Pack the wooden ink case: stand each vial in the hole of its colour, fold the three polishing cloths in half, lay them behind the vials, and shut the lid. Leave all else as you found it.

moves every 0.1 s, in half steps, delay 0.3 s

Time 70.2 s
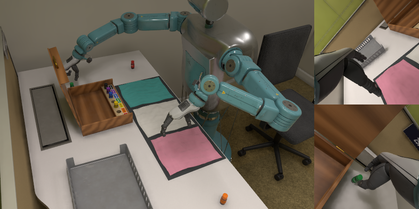C541 R392719549500600500406500466022t515521625i516573626m507544574e469658605 L528688434500600500591500542096t515512623i521394624m504394625e619656423

R500508500t501504499i500496499
R500516500t501508498i500492498m500500498
R501522498t500503499i499497499m499500500
R501520498t500505499i500496499m500500499
R500520500t500497501i500503501m500500501
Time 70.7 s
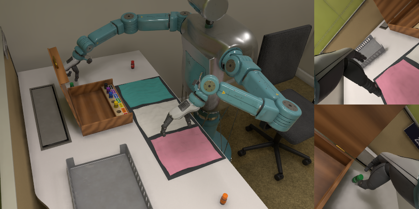C541 R392720549500600500406500466021t515522625i516572626m507544574e469659605 L528688434500600500591500542096t515512623i521394624m504394625e619656423

R499518502t500497501
hold
R500504500
hold
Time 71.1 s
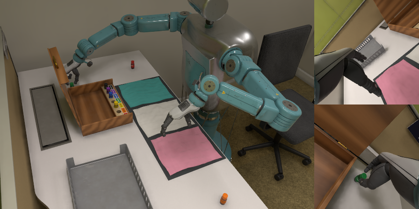C541 R392725549500600500406500466013t515527624i516567624m506544573e469661604 L528688434500600500591500542096t515512623i521394624m504394625e619656423

R500500500
Rt500503500i500498500
Rt500506500i500496500
Ri500496500
